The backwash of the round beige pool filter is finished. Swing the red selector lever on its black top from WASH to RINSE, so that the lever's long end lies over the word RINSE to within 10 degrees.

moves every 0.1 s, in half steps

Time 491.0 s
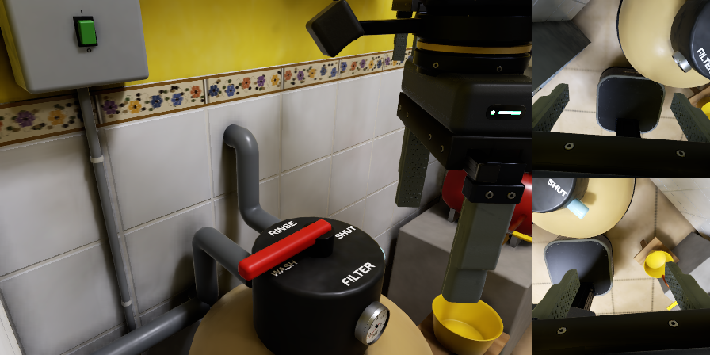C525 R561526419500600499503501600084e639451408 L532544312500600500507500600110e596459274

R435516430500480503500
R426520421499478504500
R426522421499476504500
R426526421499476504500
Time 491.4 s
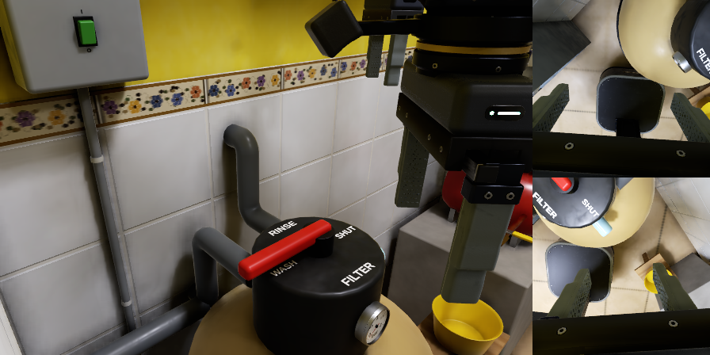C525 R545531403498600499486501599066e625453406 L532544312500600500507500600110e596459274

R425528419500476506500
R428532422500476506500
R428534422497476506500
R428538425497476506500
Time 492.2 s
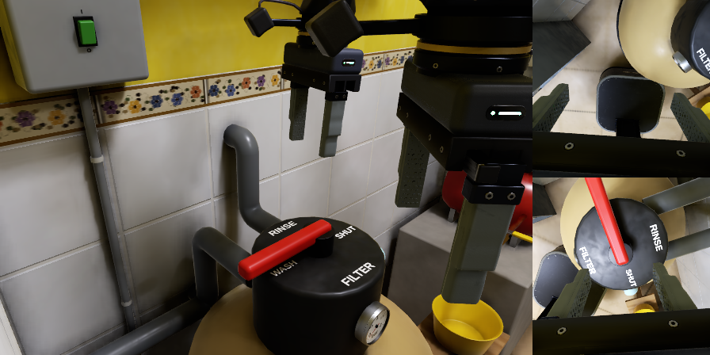C525 R515548371494600495453501588066e594467393 L532544312500600500507500600110e596459274

R438556432500476506500
R439566434497476506500
R443572441497478506500
R454576452499480504500
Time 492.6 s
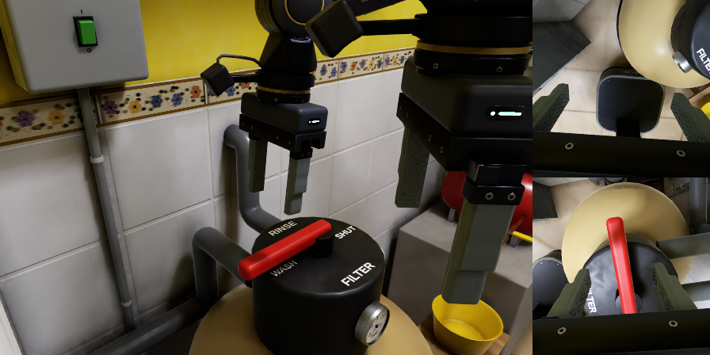C525 R502562358492599493439501579066e581480385 L532544312500600500507500600110e596459274

R465578464499484504500
R478576477500490503500
R489568488
R497558497
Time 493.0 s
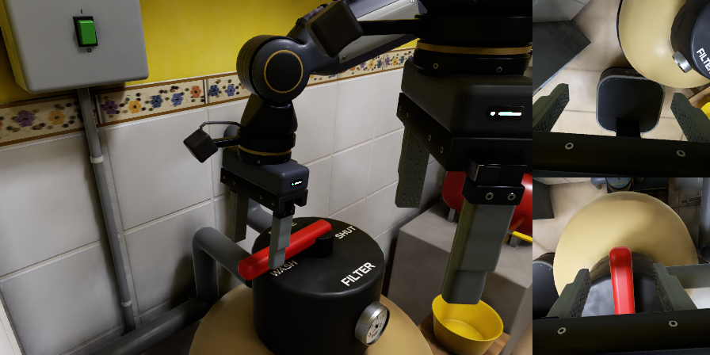C525 R498578353491599492434500575066e574491381 L532544312500600500507500600110e596459274

R501550501
R501536501
R503524500
R503512500
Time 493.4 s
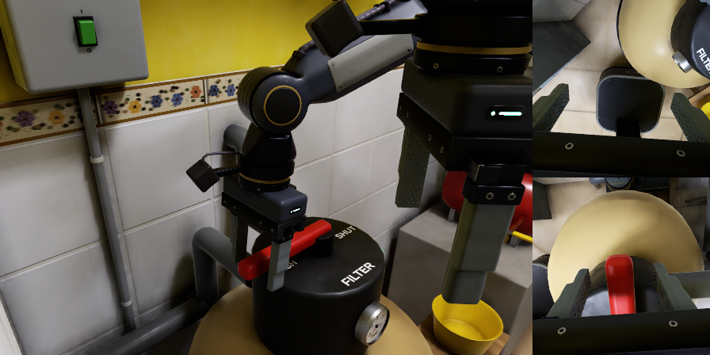C525 R498585353491599492434500575066e572495381 L532544312500600500507500600110e596459274

hold
hold
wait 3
R504496501
hold
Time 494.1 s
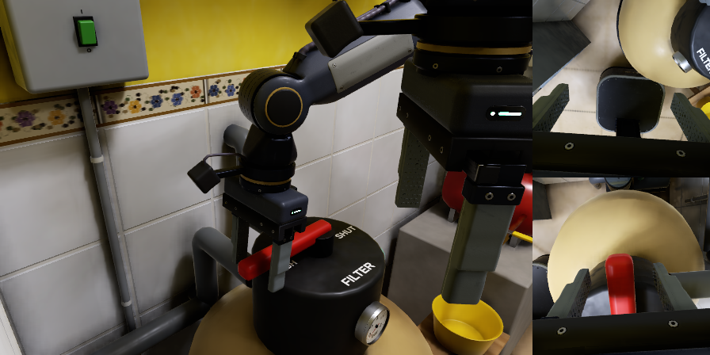C525 R498585354491599492434500575066e572495381 L532544312500600500507500600110e596459274

hold
hold
R501498499500500500460
R501498499500500500460
R503498500500500500460
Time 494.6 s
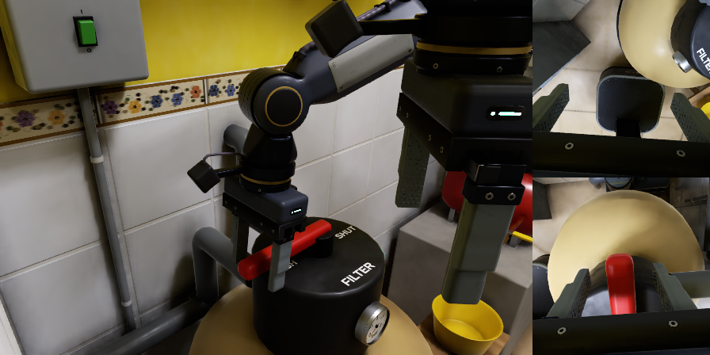C525 R498585353491599492434500575066e572495381 L532544312500600500507500600110e596459274

hold
R501498501500500500460
R501498501499500501460
R503498500499500501465
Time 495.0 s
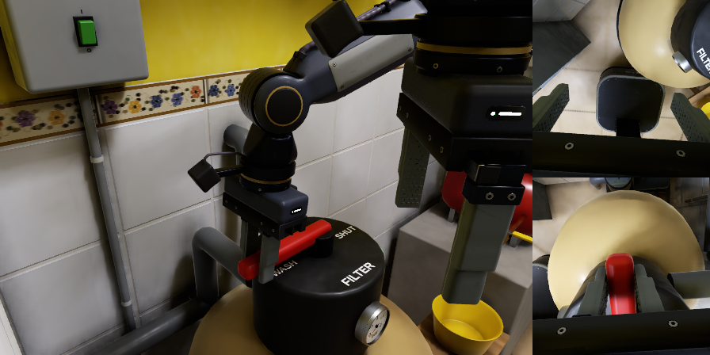C525 R498585354491599492434500575026e572495381 L532544312500600500507500600110e596459274

R503498500
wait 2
R501498501500500500500
R496498507500508500500
R490498515500518500500
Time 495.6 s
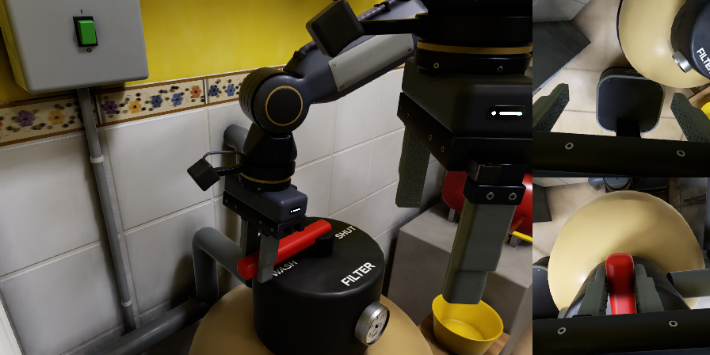C525 R497585354490599492437500578026e572495381 L532544312500600500507500600110e596459274

R484498527500530500500
R478498535500538500500
R479498539500540500500
R482498539500540500500
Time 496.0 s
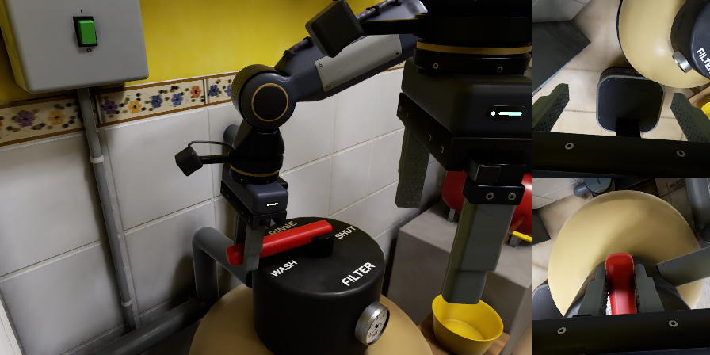C525 R493585361489599495459500591026e571497381 L532544312500600500507500600110e596459274

R487498541500540500500
R488498542500540500500
R492498544500540500500
R494498542500538500500
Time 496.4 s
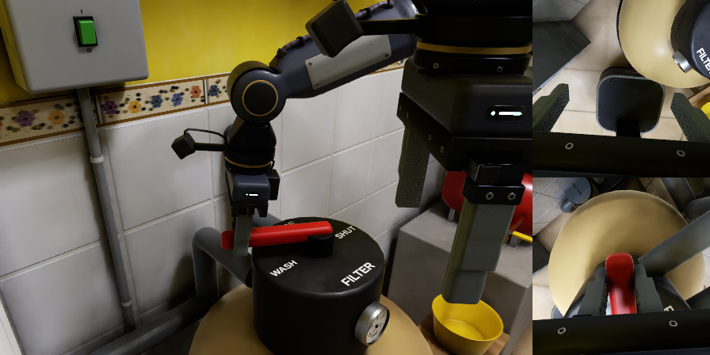C525 R491585370488599499487500599026e570498382 L532544312500600500507500600110e596459274

R498498544500540500500
R501498544500540500500
R503498544500540500500
R508498543500540500500
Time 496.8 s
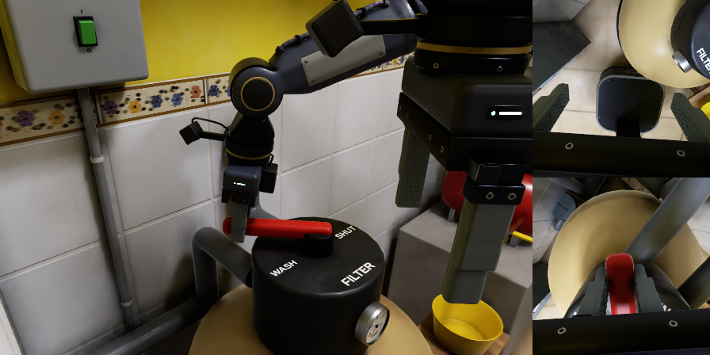C525 R491585378488599502515500599026e571498384 L532544312500600500507500600110e596459274

R511498543500540500500
R513498543500540500500
R518498541500540500500
R519498540500540500500
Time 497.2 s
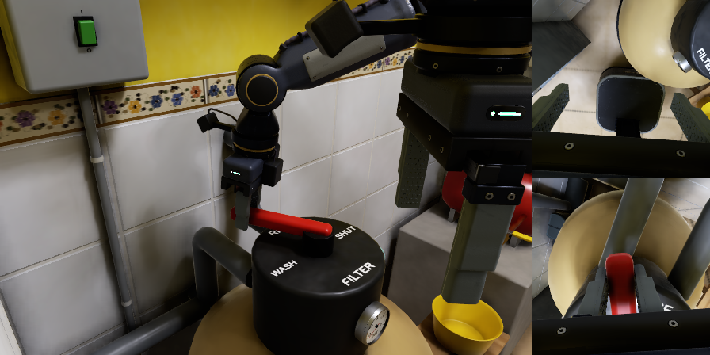C525 R493585387489599505543500590026e572496386 L532544312500600500507500600110e596459274

R522498537500540500500
R525498537500540500500
R528498534500540500500
R528498532500538500500
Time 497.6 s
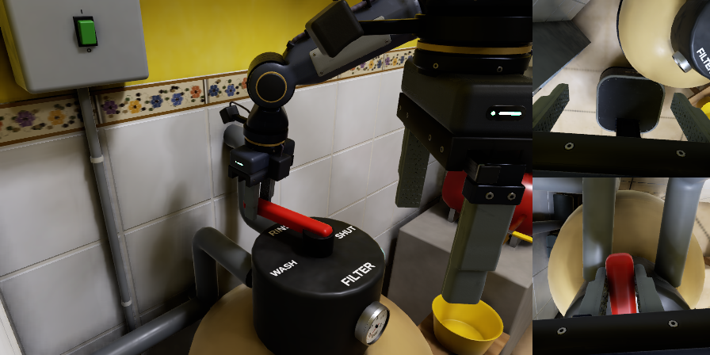C525 R498585395491599508567500574026e574492387 L532544312500600500507500600110e596459274

R524498522500530500500
R515498513500518500500
R508498506500510500500
hold
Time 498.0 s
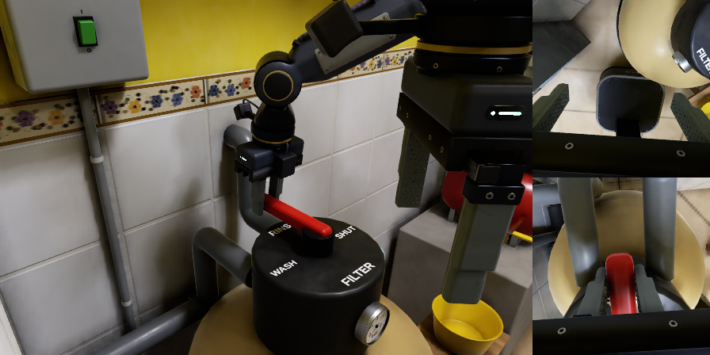C525 R501585397492599509575500566026e575490388 L532544312500600500507500600110e596459274

hold
R503498500500500500518
hold
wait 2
R501500499
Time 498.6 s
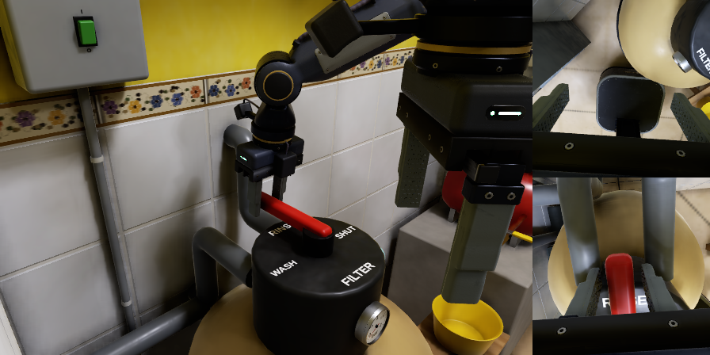C525 R501585397492599509575500566042e575489388 L532544312500600500507500600110e596459274

hold
R501498499500500500540
R503482500500500500540
R504460499500500500540
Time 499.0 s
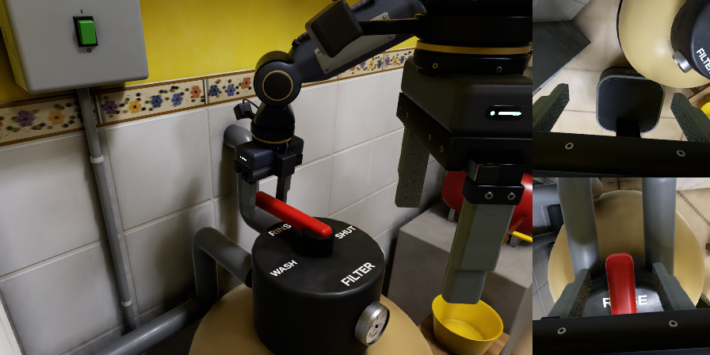C525 R501584397492599509575500566072e575489388 L532544312500600500507500600110e596459274

R507432493500500500538
R513412485
R522400476
R533404465
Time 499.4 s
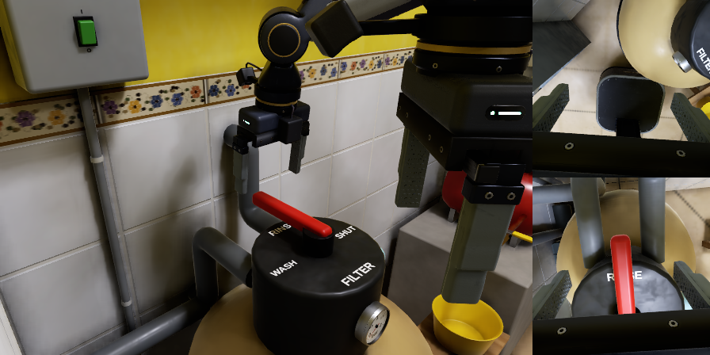C525 R503567394492599509575500566110e581480386 L532544312500600500507500600110e596459274

R535422464
R530444468
R519472479
R510488490
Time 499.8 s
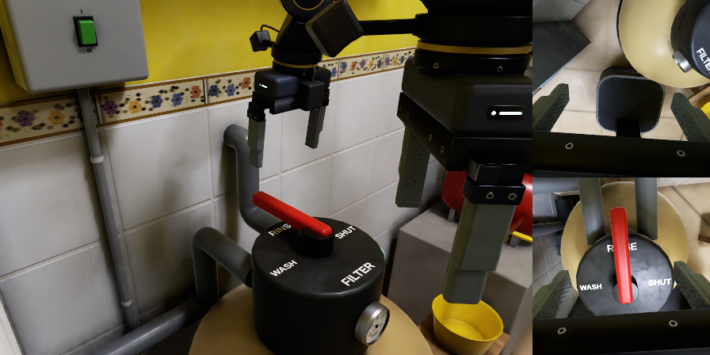C525 R509556388492599509575500566110e588471384 L532544312500600500507500600110e596459274

hold
hold
hold
hold
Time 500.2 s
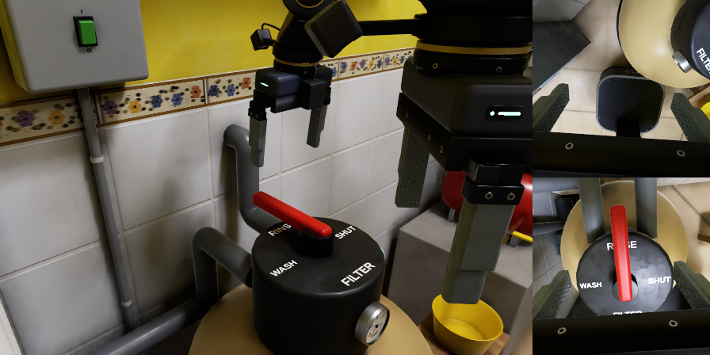C525 R509555388493599509575500566110e588471384 L532544312500600500507500600110e596459274

hold
hold
hold
hold
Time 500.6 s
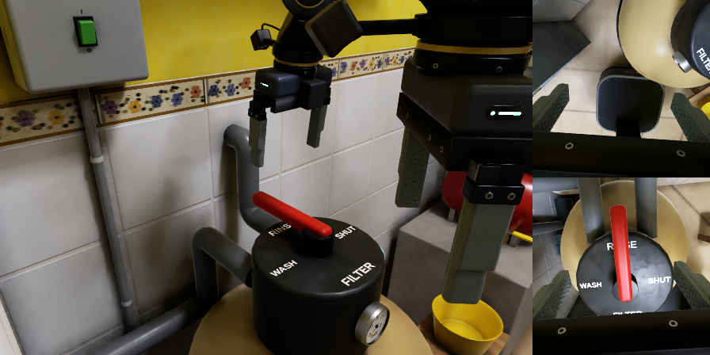C525 R509555388493599509575500566110e588471384 L532544312500600500507500600110e596459274

done
